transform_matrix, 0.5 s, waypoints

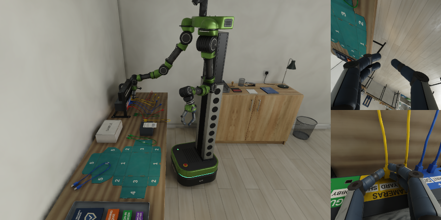R 605 -450 864, 16 16 -97, 14 97 18, 7, tips 0 -10 145, 12 12 147, -12 14 148. L 278 428 991, 33 34 -88, -94 6 -33, 22, tips 0 20 146, 12 -19 147, -12 -19 147. Base. Camera 706 1508 1706, -21 -86 -46, -97 24 -1
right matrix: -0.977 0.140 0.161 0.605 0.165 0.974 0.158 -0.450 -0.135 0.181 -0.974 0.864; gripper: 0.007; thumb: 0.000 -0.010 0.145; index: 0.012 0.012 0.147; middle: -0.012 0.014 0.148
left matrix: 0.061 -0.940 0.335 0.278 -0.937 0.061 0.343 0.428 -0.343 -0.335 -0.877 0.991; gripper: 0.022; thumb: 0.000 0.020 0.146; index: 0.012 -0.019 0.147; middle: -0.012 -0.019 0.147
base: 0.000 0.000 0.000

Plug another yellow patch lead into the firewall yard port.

right matrix: -0.974 0.139 0.180 0.605 0.167 0.974 0.153 -0.449 -0.154 0.179 -0.972 0.863; gripper: 0.017; thumb: 0.000 -0.019 0.146; index: 0.012 0.019 0.147; middle: -0.012 0.019 0.147
left matrix: 0.061 -0.941 0.333 0.282 -0.937 0.061 0.344 0.427 -0.344 -0.332 -0.878 0.990
base: 0.001 0.000 0.001
